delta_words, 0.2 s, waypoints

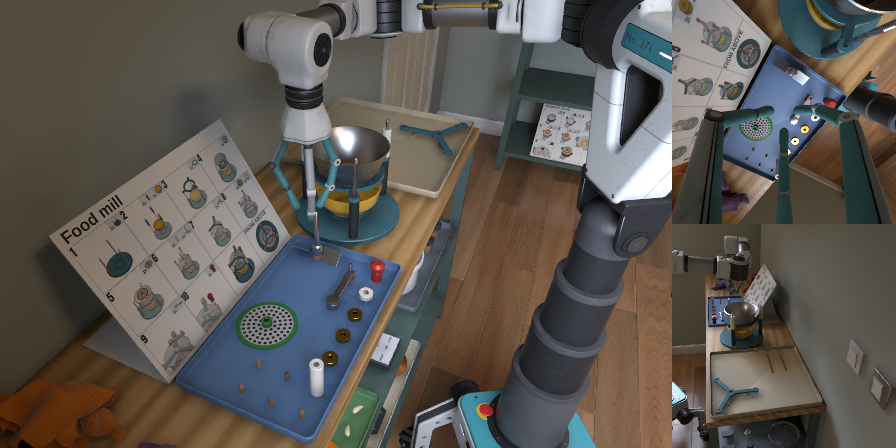R -46 532 744, 1 100 0, 93 -1 -37, 35, tips 0 -24 199, 21 12 200, -21 12 200. Base. Camera 717, 0 61 79, 100 -1 0

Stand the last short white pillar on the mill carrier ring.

R right 9 down 24 near 119 cw 2 close 1t500500500i500500500m500500500 B500500500
